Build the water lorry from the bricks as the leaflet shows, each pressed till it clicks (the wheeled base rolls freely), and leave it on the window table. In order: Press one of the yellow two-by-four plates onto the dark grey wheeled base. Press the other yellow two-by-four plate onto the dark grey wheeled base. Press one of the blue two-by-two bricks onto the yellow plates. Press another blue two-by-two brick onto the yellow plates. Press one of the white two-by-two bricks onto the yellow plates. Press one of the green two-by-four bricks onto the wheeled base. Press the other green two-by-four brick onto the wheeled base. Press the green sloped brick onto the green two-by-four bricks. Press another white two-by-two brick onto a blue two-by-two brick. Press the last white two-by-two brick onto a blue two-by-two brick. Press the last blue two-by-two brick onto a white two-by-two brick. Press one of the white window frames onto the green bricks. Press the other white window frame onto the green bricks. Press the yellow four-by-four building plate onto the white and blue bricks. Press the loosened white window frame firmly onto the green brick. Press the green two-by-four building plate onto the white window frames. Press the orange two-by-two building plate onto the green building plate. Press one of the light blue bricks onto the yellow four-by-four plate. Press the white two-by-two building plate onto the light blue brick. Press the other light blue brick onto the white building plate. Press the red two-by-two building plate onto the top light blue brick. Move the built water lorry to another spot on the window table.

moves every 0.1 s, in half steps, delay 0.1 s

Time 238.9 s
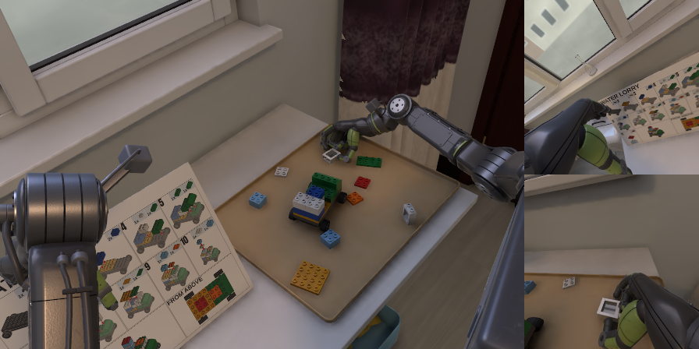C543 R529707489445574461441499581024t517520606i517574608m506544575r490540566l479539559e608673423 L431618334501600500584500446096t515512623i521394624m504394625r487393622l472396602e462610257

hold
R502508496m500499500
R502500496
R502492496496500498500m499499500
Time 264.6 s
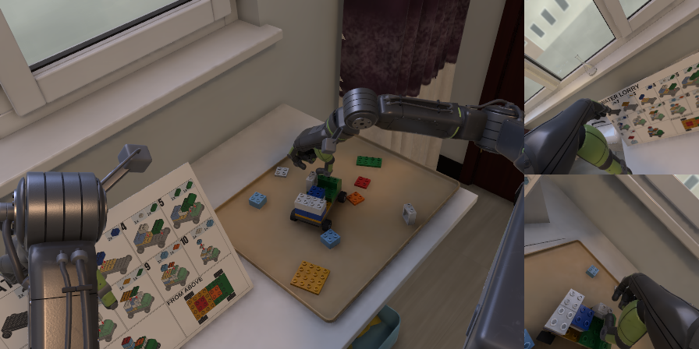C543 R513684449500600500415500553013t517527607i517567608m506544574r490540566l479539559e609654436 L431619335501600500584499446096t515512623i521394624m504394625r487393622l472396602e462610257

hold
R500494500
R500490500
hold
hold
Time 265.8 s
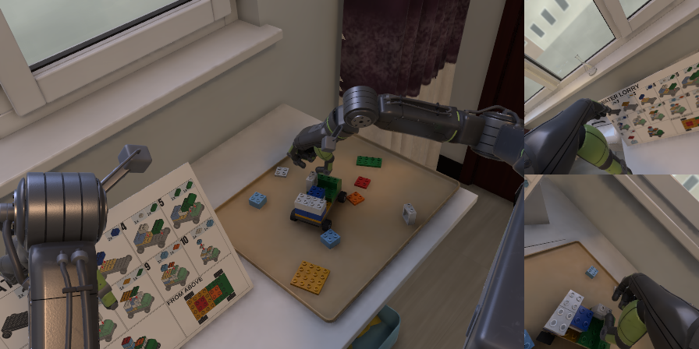C543 R513683449500600500415500553013t517527607i517567608m506544574r490540566l479539559e607658434 L431619335501600500584499446096t515512623i521394624m504394625r487393622l472396602e462610257

Re468554461
Re463552460
Re459550456
Re464538462
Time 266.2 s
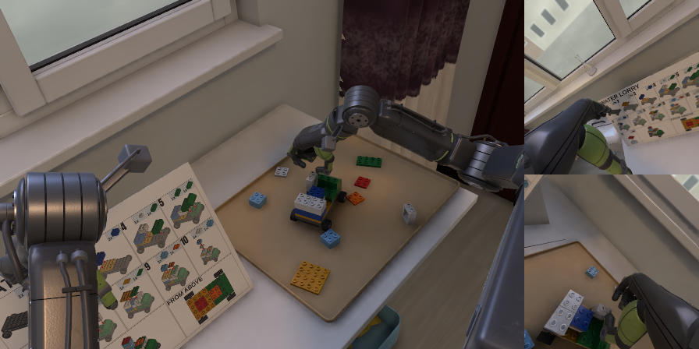C543 R513683449500600500415500553013t517527607i517567608m506544574r490540566l479539559e600671426 L431619335501600500584499446096t515512623i521394624m504394625r487393622l472396602e462610257

hold
hold
R515496494500496500500
R535494486500492500500t500501500
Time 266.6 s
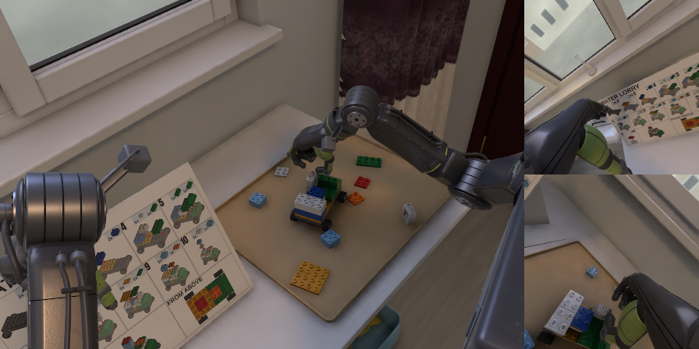C543 R513683449500600500415500553013t517527607i517567608m506544574r490540566l479539559e596675421 L431619335501600500584499446096t515512623i521394624m504394625r487393622l472396602e462610257

R560502477500484500500
R577510471500474500500e583508483
R585516470500466500500e592504478
R583518469500462500500e594498476
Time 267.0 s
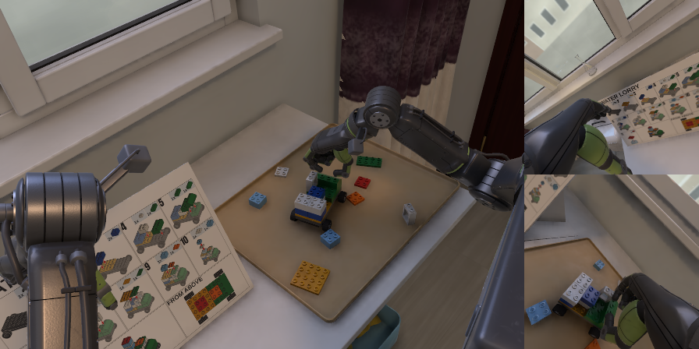C543 R525684445500600500409500542013t517528607i517567608m506544574r490540566l479539559e608676419 L431619335501600500584499446096t515512623i521394624m504394625r487393622l472396602e462610257

R581518469498460500500e587492472
R581516471498460500500e581490467
R581518471500460500500e574490462
R581520469500460500500e568492458
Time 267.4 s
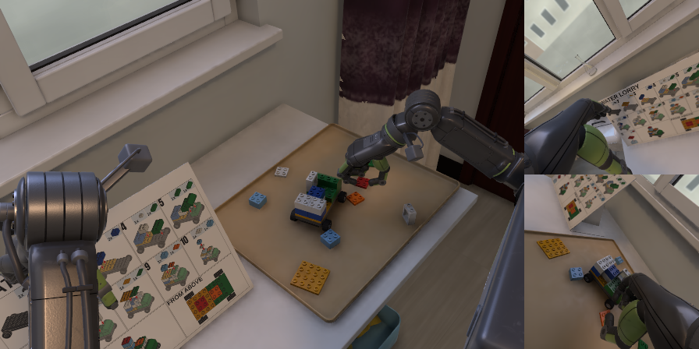C543 R543688438500600500401500514013t517528607i517567608m506544574r490540566l479539559e629675412 L431618335501600500584499446096t515512623i521394624m504394625r487393622l472396602e462610257

R583522469500464500500e559494451
R579522471500470498500
R560522477498480498500
R539520486498488498500
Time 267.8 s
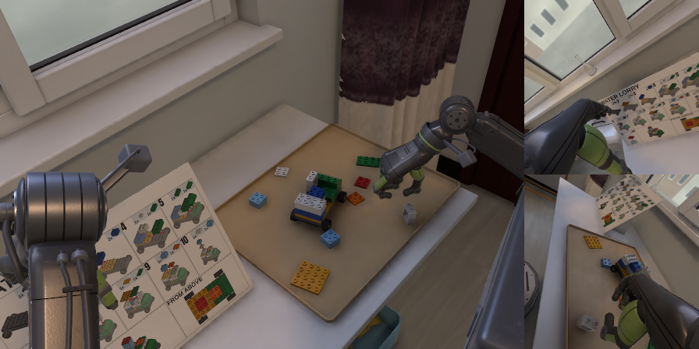C543 R561693432499600501401500487013t517528607i517567608m506544574r490540566l479539559e643674401 L431618335501600500584499446096t515512623i521394624m504394625r487393622l472396602e462610258

R517512494
hold
hold
hold
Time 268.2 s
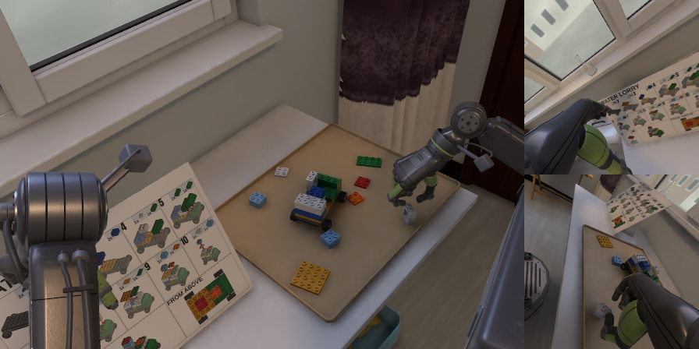C543 R566696430500600500402500481013t517528607i517567608m506544574r490540566l479539559e646674397 L431618335501600500584499446096t515512623i521394624m504394625r487393622l472396602e462610258

hold
hold
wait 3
R500514498
R500526496
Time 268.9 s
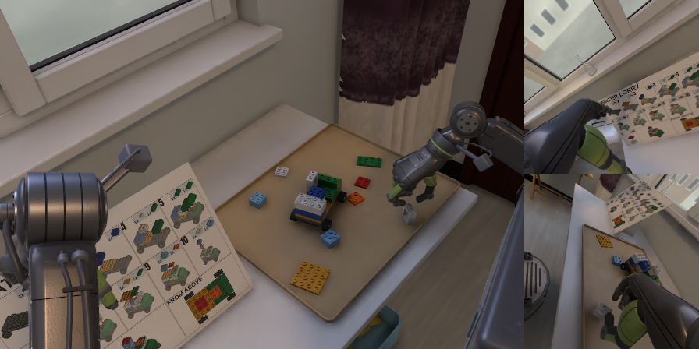C543 R566696430500600500402500481013t517528607i517567608m506544574r490540566l479539559e646674397 L431618335501600500584499446096t515512623i521394624m504394625r487393622l472396602e462610258

R502530496
R502526498
R502514498
hold
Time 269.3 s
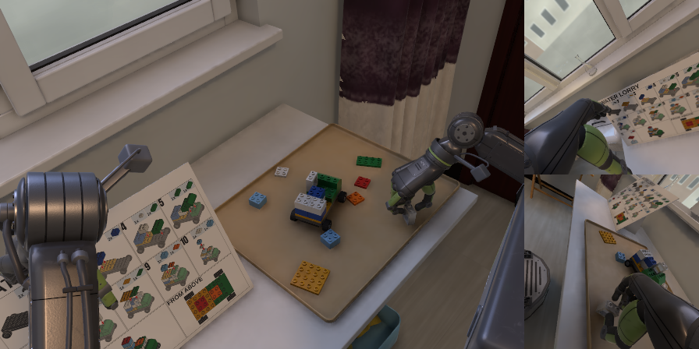C543 R566702429500600500402500481013t517528607i517567608m506544574r490540566l479539559e646675394 L431618335501600500584499446096t515512623i521394624m504394625r487393622l472396602e462610258

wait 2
Rt500504500i501495500
hold
Ri500495500
Rt500502500i500495500
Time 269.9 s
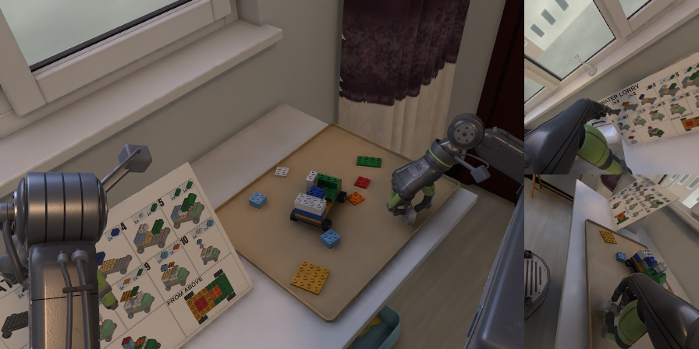C543 R566703429500600500402500481008t517530607i518563608m506544574r490540566l479539559e646675394 L431618335501600500584499446096t515512623i521394624m504394625r487393622l472396602e462610258

Rt500502500i500495500
Rt500498500i501494500
Rt500500498i500498498
Rt501505496i501495496m500500497r500500498l500501498
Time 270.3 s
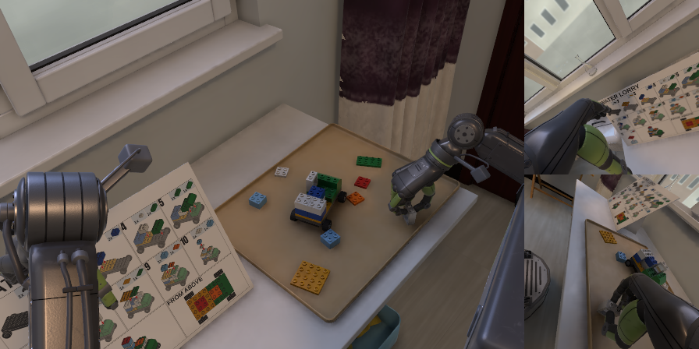C543 R566702429500600500402500481005t517531607i518559609m506544574r490540566l479539559e646675394 L431618335501600500584499446096t515512623i521394624m504394625r487393622l472396602e462610258

Rt501511495i501493495r500500497l501500497
Ri501492496m500500497
R500498500t501510496i502490495m500500497r500500497l501501497
Rm500500497r500500497l501500498
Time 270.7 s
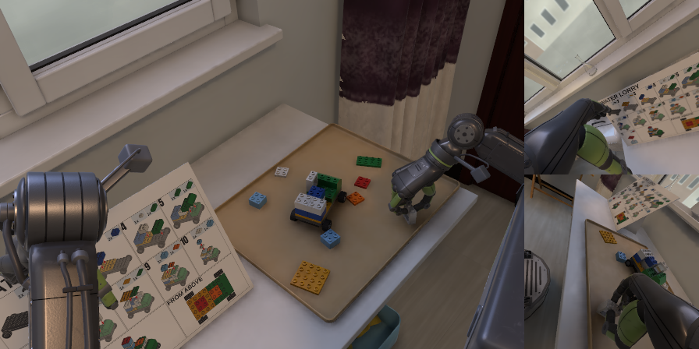C543 R566703429500600500402500481003t518533605i518558607m506544572r490540563l479539557e646675394 L431618335501600500584499446096t515512623i521394624m504394625r487393622l472396602e462610258

Ri502489495m500500497l500500498
Rm500500497r500500497l500500498
R500494500
R500488500m500500497r500501497l500501498
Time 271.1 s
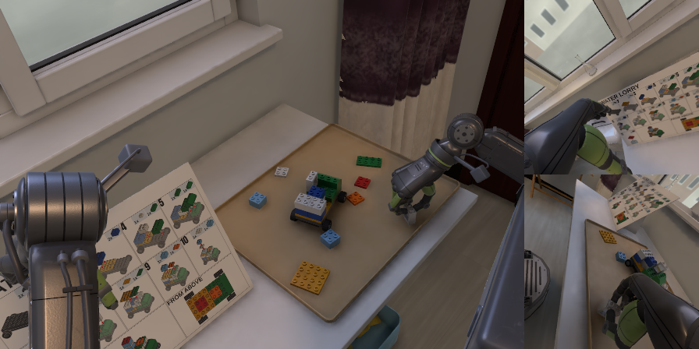C543 R566702429500600500402500481003t518534606i518558608m506544568r490540560l479539554e646675394 L431619335501600500584499446096t515512623i521394624m504394625r487393622l472396602e462610258

R496482500502502502500
R488476501502504502500m500500497l500501498
R471468507500510500500r499501498
R451458513500520498500
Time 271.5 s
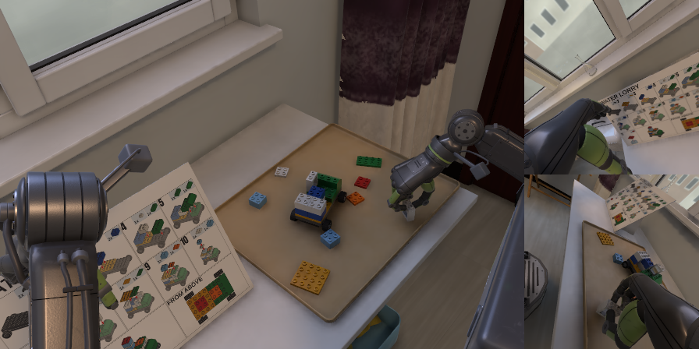C543 R565699430499600501401500483003t518534606i518558608m506544565r491541558l479540552e645675396 L431618335501600500584500446096t515512623i521394624m504394625r487393622l472396602e462610258

R439452517500528500500m500501499l500501499
R436450517500534500500e449504548
R436454517500536500500i502489494r500502499e443504547
R436454517500538502500
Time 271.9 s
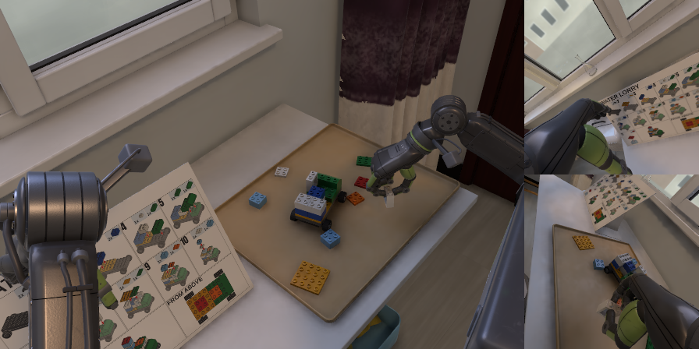C543 R552689433500600500400500503003t518534606i518558608m506545563r490541556l478542551e636675406 L431618335501600500584499446096t515512623i521394624m504394625r487393622l472396602e462610258

R435454515500538502500
R433456515500538500500
R430466518500536500500
R424480521500532500500
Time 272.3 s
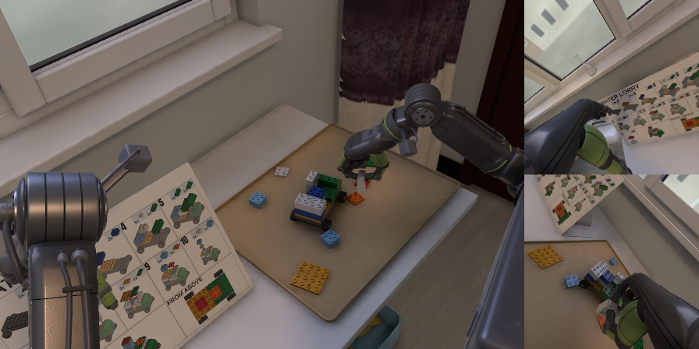C543 R538680437500600500405500531003t518534606i518558608m506545563r490543556l478542551e621674417 L431619335501600500584499446096t515512623i521394624m504394625r487393622l472396602e462610258

R436508517500524502500
R465540508502512502500
R490548501
R502534498500502502500
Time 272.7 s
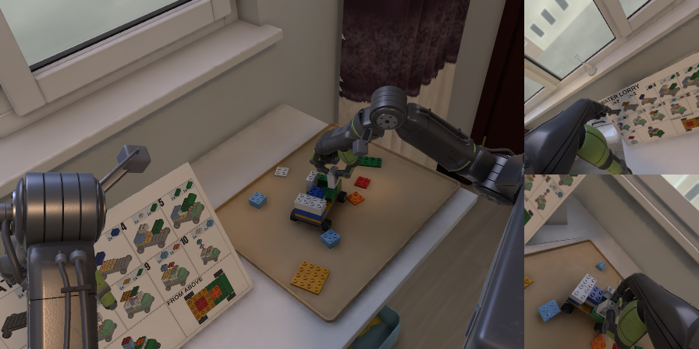C543 R524682441500600500412500548003t518534606i518558608m506545563r490543556l478542551e609675420 L431619335501600500584499446096t515512623i521394624m504394625r487393622l472396602e462610257

R502518498
R502506500500500500500
hold
hold
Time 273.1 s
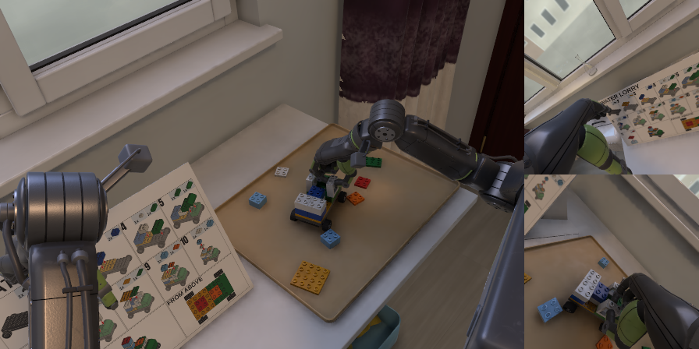C543 R524687441500600500412500548003t518534606i518558608m506545563r490543556l478542551e610677418 L431618335501600500584500446096t515512623i521394624m504394625r487393622l472396602e462610257

hold
hold
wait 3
R502500502502500504500
R502502504503502508500
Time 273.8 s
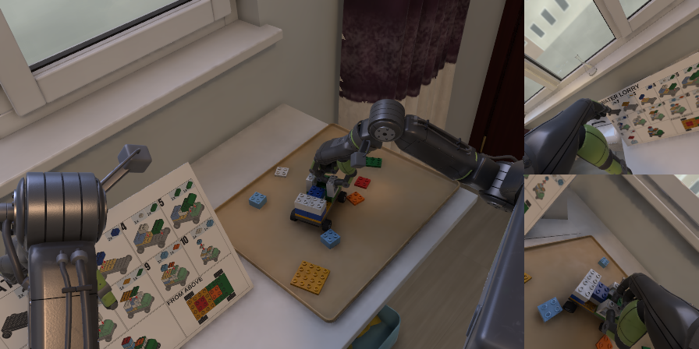C543 R524687441500600500412500548003t518534606i518558608m506545563r490543556l478542551e610677418 L431619335501600500584499446096t515512623i521394624m504394625r487393622l472396602e462610257

R500502504503502510500
R500502504505500509500
hold
hold
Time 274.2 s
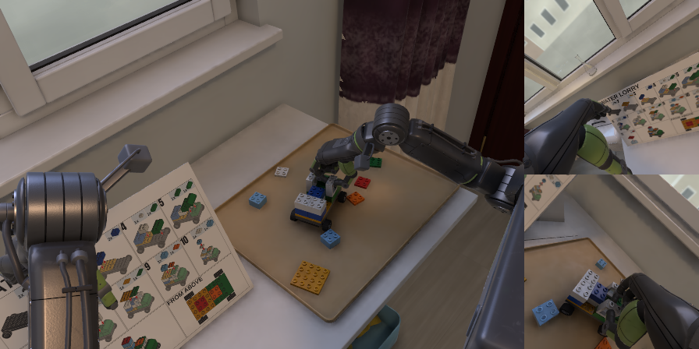C543 R524688442494600503413493548003t518534606i518558608m506545563r490543556l478542551e614678416 L431619335501600500584499446096t515512623i521394624m504394625r487393622l472396602e462610257

hold
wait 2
R500498500
R500500502498500500500
R500502502
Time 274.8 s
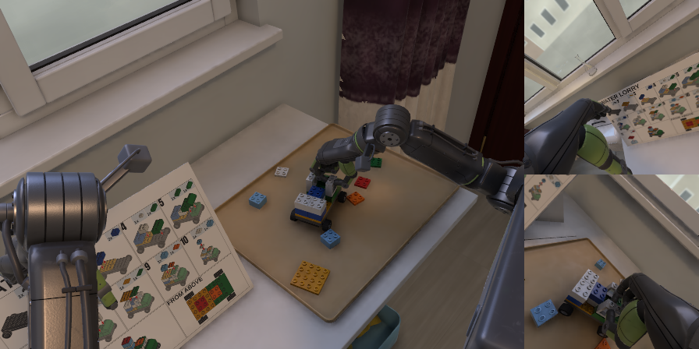C543 R524688443493600503413493548003t518534606i518558608m506545563r490543556l478542551e614678416 L431619335501600500584499446096t515512623i521394624m504394625r487393622l472396602e462610257

hold
R502500500
R502500500
R502500498
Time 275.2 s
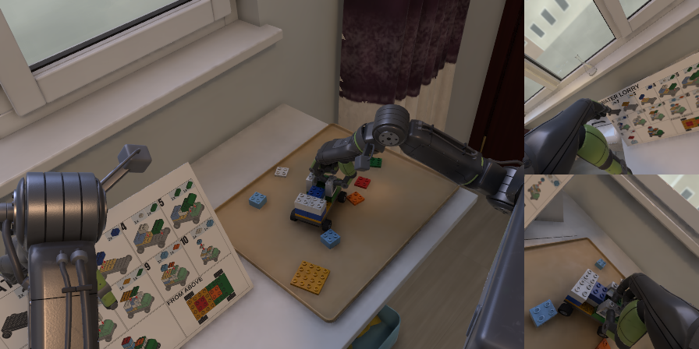C543 R524689443493600502413493549003t518534606i518558608m506545563r490543556l478542551e614678416 L431619335501600500584499446096t515512623i521394624m504394625r487393622l472396602e462610257

R502500498500498502500t501509497i503488493
R502500498500500502500
R500500500500504500500
hold
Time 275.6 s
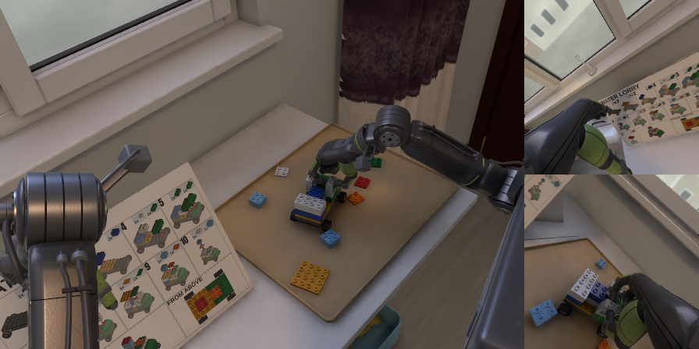C543 R524689443492600503413492549003t519533606i524557608m506545563r490543556l478542551e614678415 L431619335501600500584499446096t515512623i521394624m504394625r487393622l472396602e462610257

R502502498500498500500
R502504498
R502506500
R502508500
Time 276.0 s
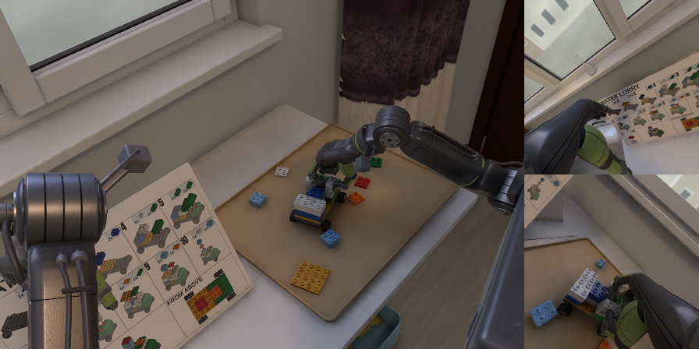C543 R524689443492600503413492549003t519533606i525557608m506545563r490543556l478542551e614678415 L431619335501600500584499446096t515512623i521394624m504394625r487393622l472396602e462610257

R502508500
hold
hold
Rt501509496
hold
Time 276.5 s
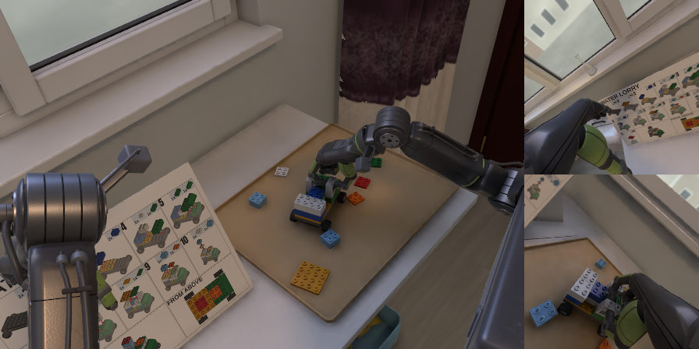C543 R524689443492600503413492549003t519533606i525557607m506545563r490543556l478542551e614678415 L431619335501600500584499446096t515512623i521394624m504394625r487393622l472396602e462610258

hold
hold
R502502500
R502500500
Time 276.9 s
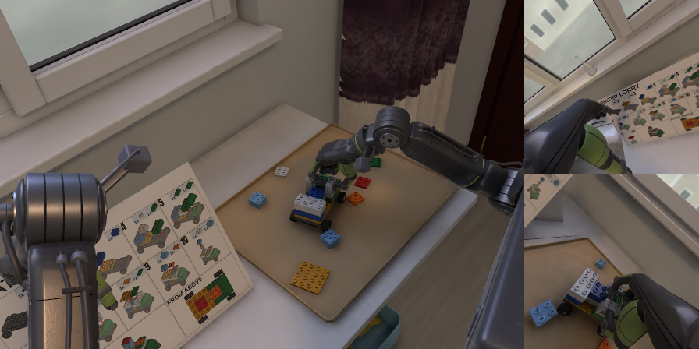C543 R524689443492600503413492549003t520533606i525557607m506545563r490543556l478542551e614678415 L431619335501600500584499446096t515512623i521394624m504394625r487393622l472396602e462610258

Rt501510496i496489493
hold
hold
Rt502510496i500489494
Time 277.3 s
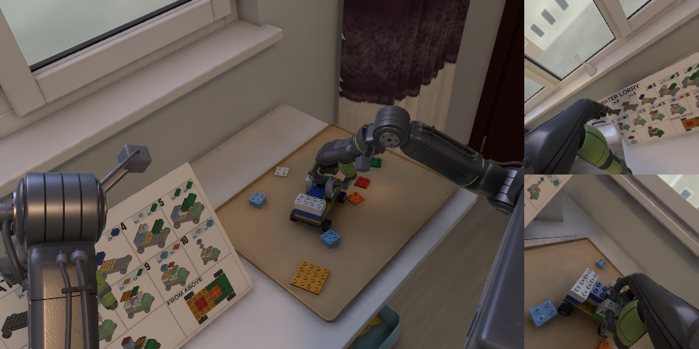C543 R524689443493600502413492549003t519533606i521558607m506545563r490543556l478542551e614678415 L431619335501600500584499446096t515512623i521394624m504394625r487393622l472396602e462610258

hold
hold
R500500500
R498500500
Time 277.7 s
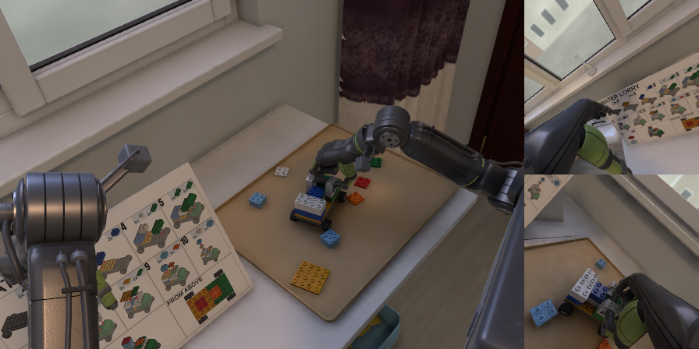C543 R524689443493600502413492549003t519533606i520558607m506545563r490543556l478542551e614678415 L431619335501600500584499446096t515512623i521394624m504394625r487393622l472396602e462610258

hold
hold
R502498500t502507497i501492496
Rt501503499i500497499
R502498500t500499500i500501500
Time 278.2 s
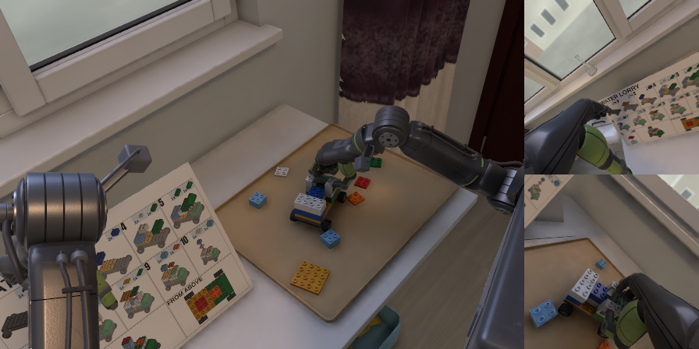C543 R523689443493600502413492548003t519533606i520558608m506545563r490543556l478542551e614678415 L431619335501600500584499446096t515512623i521394624m504394625r487393622l472396602e462610258

R502496500t500497500i500503499
R502488500t500496500i500503499
R502480498e489500505
R502476498i500503500m500500501e487498506
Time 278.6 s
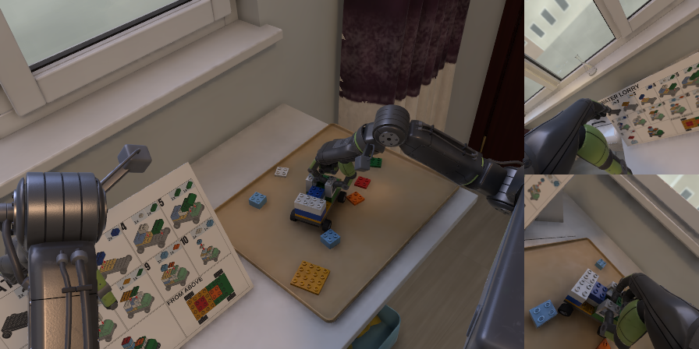C543 R523688443493600502413492549008t519530606i520561607m506545563r490543556l478542551e614678416 L431619335501600500584499446096t515512623i521394624m504394625r487393622l472396602e462610257

R502476498t499500500i499502501m500499505r500499502l500499501
Rm500500506r500498506l500498505
R500494500t498501500i498501500m500500506r500498505l500498504
Rm500500506r500498507l501499506
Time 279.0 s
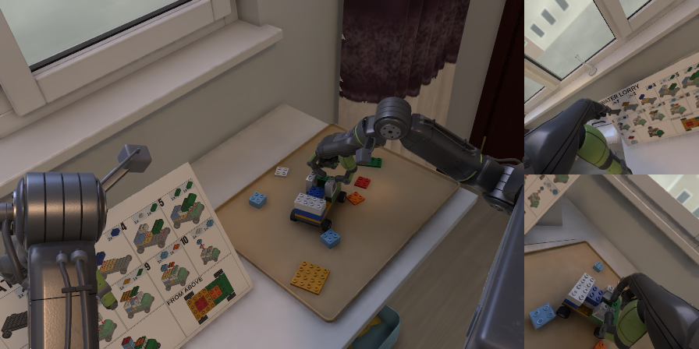C543 R524684443492600503413492549010t519529607i519563608m506544567r490542558l478541552e612678417 L431619335501600500584499446096t515512623i521394624m504394625r487393622l472396602e462610257

Rm500499505
Rt500505500i501495500m500499504r500500505l501499504
R502500500500500496500i501495500
R502502500497500492500
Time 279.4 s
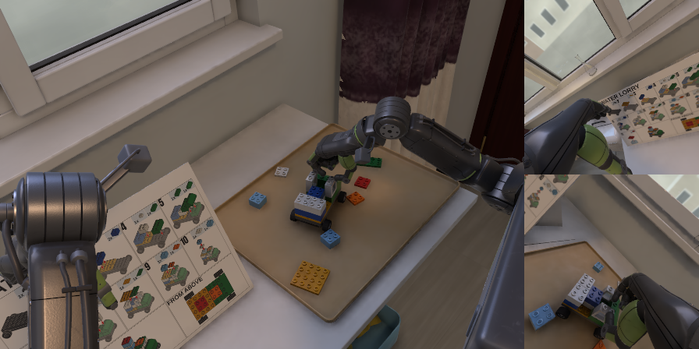C543 R523684443493600502413492549008t518530607i518563608m506543573r490540565l479539558e612677417 L431619335501600500584499446096t515512623i521394624m504394625r487393622l472396602e462610257

R502502500497500490500t500502500i500495500l500500501
R502502500497500490500i500495500
R502506500t500502500
R500508500t500502500i501495500
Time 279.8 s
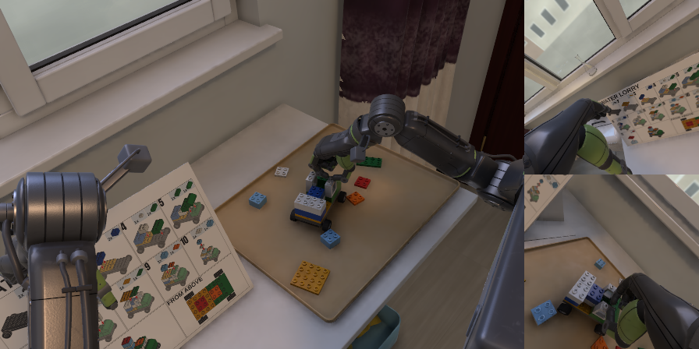C543 R524685443499600500413499549000t518535607i518557608m506543574r490541566l479539560e609676419 L431619335501600500584499446096t515512623i521394624m504394625r487393622l472396602e462610257

R502512498t500503500i501495500
R502512498t500503500
R502516498t500502498i500498498r500500499
R502520498t501510494i502491494m500500497r500500497l501501498
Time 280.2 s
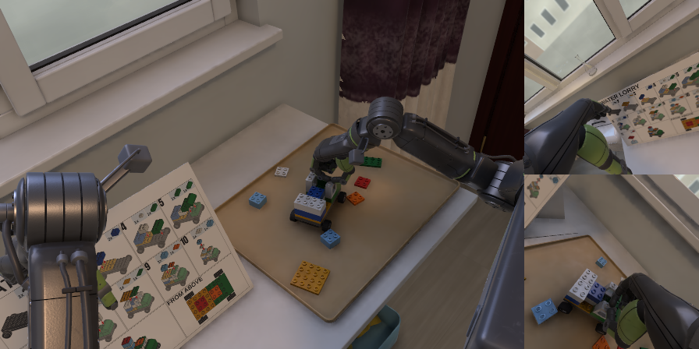C543 R524687443499600500413499549000t518536607i519553608m506543574r490541566l479539560e610677418 L431618335501600500584500446096t515512623i521394624m504394625r487393622l472396602e462610257

R502520500t502516489i503486489l501500497
Rt502518489i503484490m500500497r500500497
R504508500m500500497r500500497l501500497
R504498500m500500497r500500497
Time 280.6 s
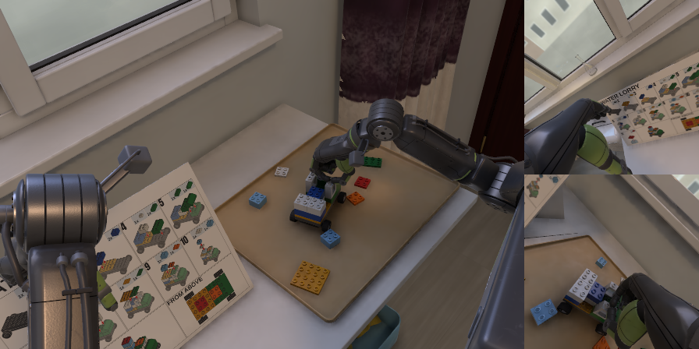C543 R523688443499600501413499549000t518536605i519552606m507543571r490541563l479539557e610677418 L431618334501600500584500446096t515512623i521394624m504394625r487393622l472396602e462610258

R504498498t502518489m500500497r500500497l501500498
Ri503484489m500500497r500500497l500500498
R504498498
Rm500500497r500501497l500500498
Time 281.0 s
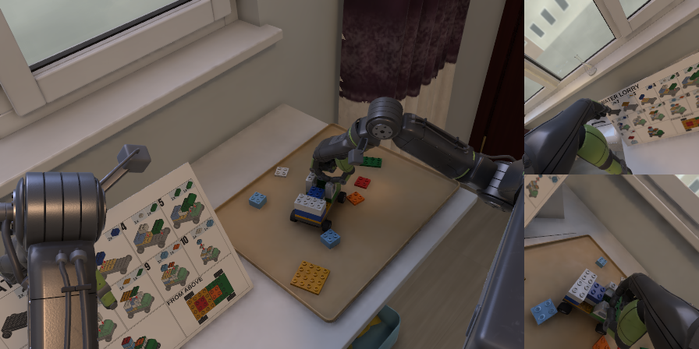C543 R524687443500600500413500549000t518537606i519552607m507543568r490540560l479539555e610677418 L431619335501600500584499446096t515512623i521394624m504394625r487393622l472396602e462610258

hold
Rt501513492i502489492l500501499
Rt501505498i501496498m500500501r500500501l500500501
R502494498t500499500i500501500
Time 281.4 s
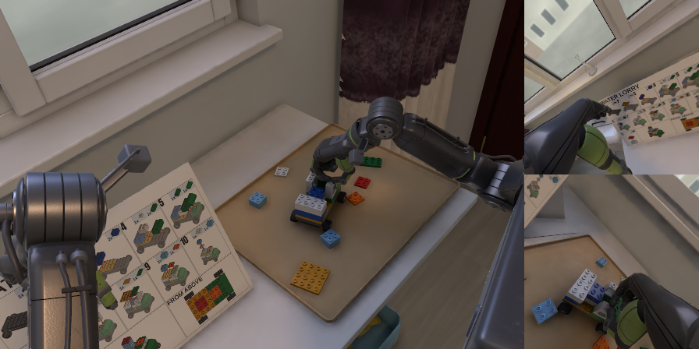C543 R524687443500600500413500549000t518537606i519552607m507543565r490541558l479540553e610677418 L431619335501600500584499446096t515512623i521394624m504394625r487393622l472396602e462610257

R500490498t500496500i499503500r500499501
R500486500500500500500t500494500i499505500
R502482500t499489500i498514500m500500504r500500502l500500502
R502482500t500492501m500500505r500500504l500500503
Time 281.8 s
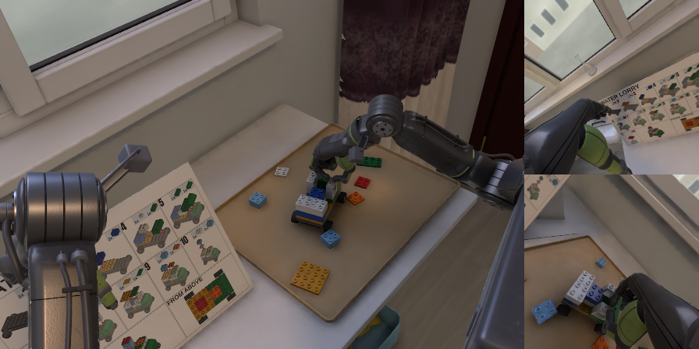C543 R524685443500600500413500549002t518532606i519556607m507543566r491540559l479539554e609676419 L431619335501600500584499446096t515512623i521394624m504394625r487393622l472396602e462610257

Rt500496500m500500506l500500503
Rm500500504l500500504
Rm500500503r500500502l500500502
Rr500500502l500500502
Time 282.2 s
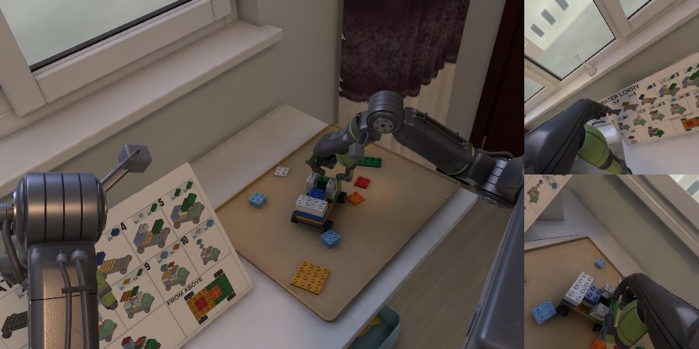C543 R524684443500600500413500549013t518527607i517567607m507543573r491540563l478539558e608675420 L431619335501600500584499446096t515512623i521394624m504394625r487393622l472396602e462610257

R500496496t499494500i499506500
R497496488500496500500t498487503i498513503r500500502
R493496477500490500500
R489500459500476500500t498492502
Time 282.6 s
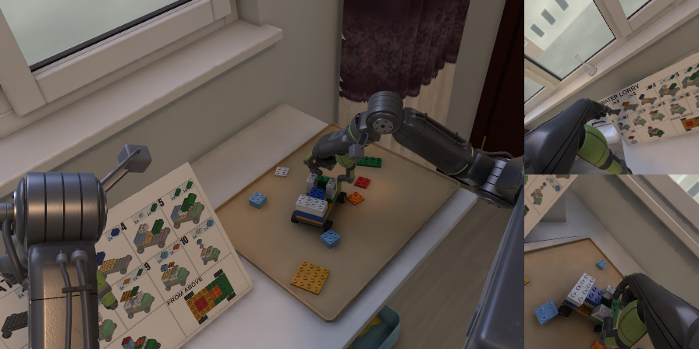C543 R523684441500600500412500547026t517519608i516575609m507543574r491540565l478539559e608675420 L431619335501600500584499446096t515512623i521394624m504394625r487393622l472396602e462610257

R484506447500464500500
R484510443500456502500
R484510445500452502500
R484510449500448500500
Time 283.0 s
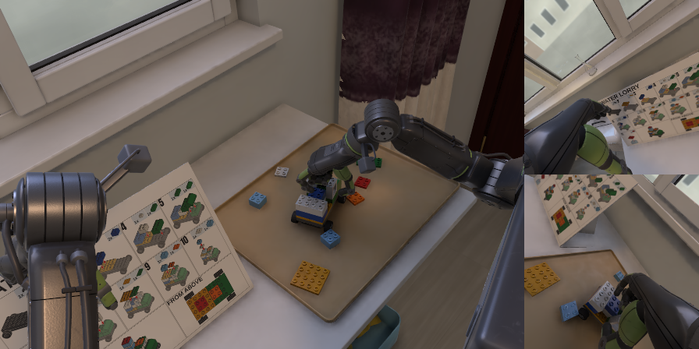C543 R520685430500600500402500520033t515514609i515580610m507543574r491540566l478539559e608676420 L431619335501600500584499446096t515512623i521394624m504394625r487393622l472396602e462610257

R485510451498446500500
R487510451498448500500
R487510453500448502500
R487512453500446502500e472502499
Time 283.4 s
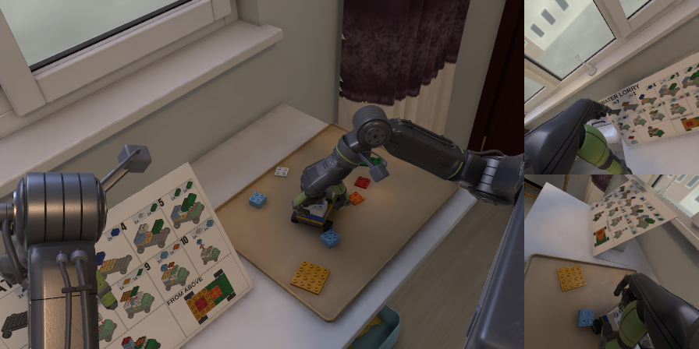C543 R516688419500600500402501480033t515514609i515580610m507543574r491540566l478539559e605675421 L431619335501600500584499446096t515512623i521394624m504394625r487393622l472396602e462610257

R487512453498446500500
R487512453498448500500
R485512453500448500500
R484514449500448500500
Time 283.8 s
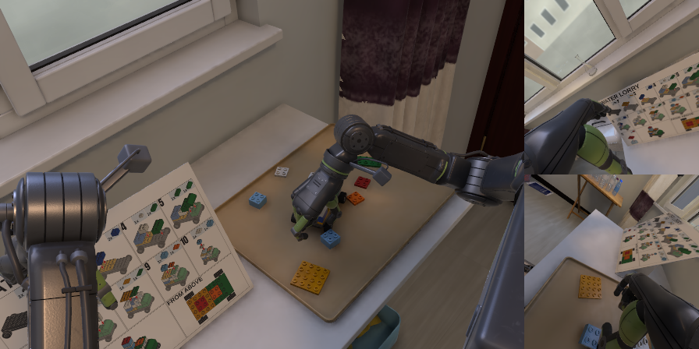C543 R512691409500600500418500442033t515514609i515580610m507543574r491540566l478539559e599675421 L431619335501600500584499446096t515512623i521394624m504394625r487393622l472396602e462610257

R484518447498450502500
R486522447500454502500
R486526449500462500500
R490528463500476500500
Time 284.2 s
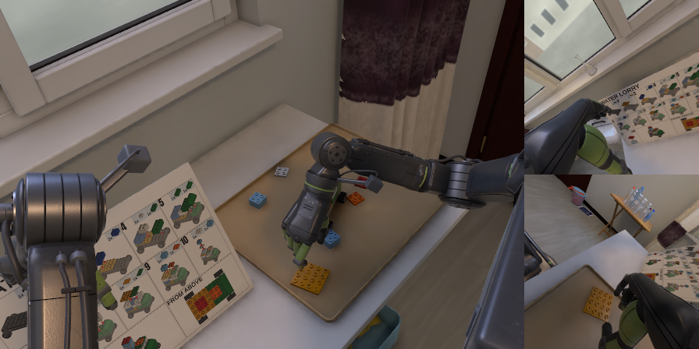C543 R509696398500600500445500417033t515514609i515580610m507543574r491540566l478539559e589675420 L431619335501600500584499446096t515512623i521394624m504394625r487393622l472396602e462610257

R496524480500490500500
R499514492
R502504500
hold
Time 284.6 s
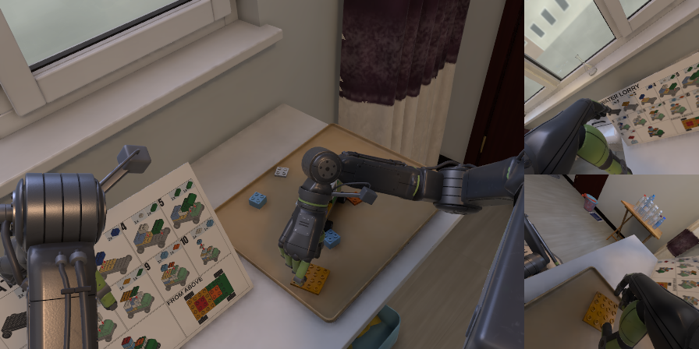C543 R507701394500600500452500412033t515514609i515580610m507543574r491540566l478539559e586677418 L431619335501600500584499446096t515512623i521394624m504394625r487393622l472396602e462610257

hold
R502504500
R500514500
R500524498
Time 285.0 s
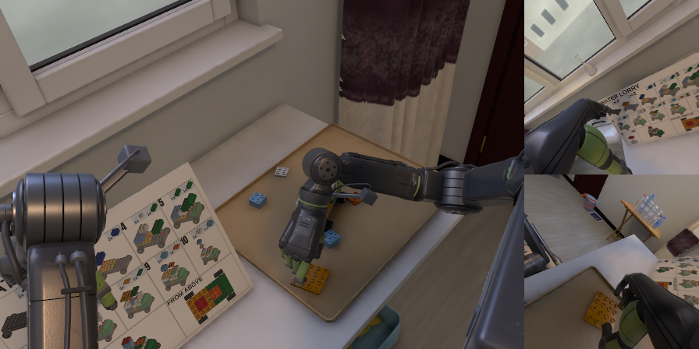C543 R507702394500600500451500413033t515514609i515580610m507543574r491540566l478539559e586677418 L431619335501600500584499446096t515512623i521394624m504394625r487393622l472396602e462610257

R502528498
R502522500
R502514500500500502500
hold
